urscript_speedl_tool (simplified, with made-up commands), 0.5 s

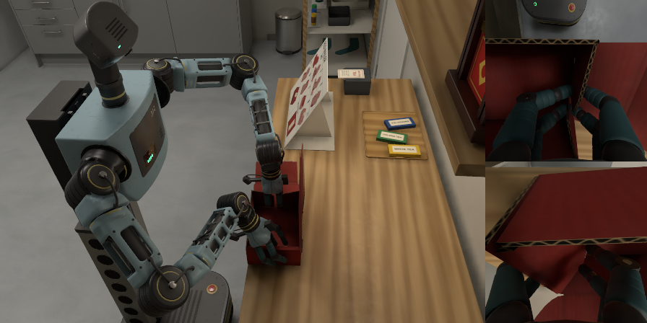R 28 991 721, 52 85 -8, 14 0 99, 52, tips 19 -33 131, 19 36 131, -19 27 131, -19 -33 131. L 30 1000 918, 6 100 0, 9 -1 100, 0, tips 18 17 133, 19 3 120, -19 -3 128, -19 11 130. Base. Camera 1033, -5 66 75, 100 8 0

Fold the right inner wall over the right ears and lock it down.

right: speedl(in_tool([-0.004, -0.014, 0.009, 0.01, -0.28, 0.01]), a=5)
right: rq_move(137)
right: set_thumb([0.000, 0.000, 0.000])
right: set_index([0.000, 0.002, 0.000])
right: set_middle([0.000, -0.012, 0.000])
right: set_ring([0.000, 0.000, 0.000])
left: speedl(in_tool([0.000, 0.000, 0.000, 0.00, 0.00, 0.00]), a=5)
left: rq_move(255)
left: set_thumb([0.000, 0.000, 0.000])
left: set_index([0.000, 0.000, 0.000])
left: set_middle([0.000, 0.000, 0.000])
left: set_ring([0.000, 0.000, 0.000])
set_base([0.000, 0.000, 0.000])
